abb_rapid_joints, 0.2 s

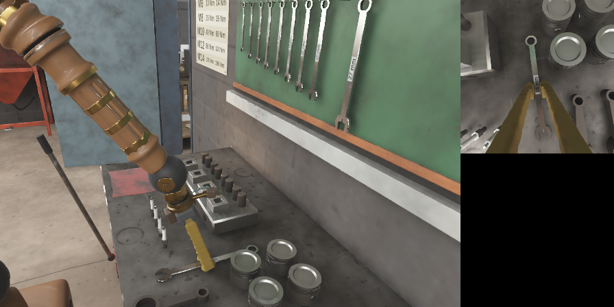R joints 11 6 138 10 18 161, 593 -99 24, 30 -1 -95, -3 -100 0, 19. Camera 345 -759 689, 39 82 -41, 91 -42 4
MoveAbsJ [11.5,6.4,137.9,9.8,18.4,161.2], vmax, fine, tool0;
g_MoveTo 18.6;

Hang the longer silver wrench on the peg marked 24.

MoveAbsJ [11.3,5.3,138.3,9.8,17.5,161.2], vmax, fine, tool0;
g_MoveTo 0.1;
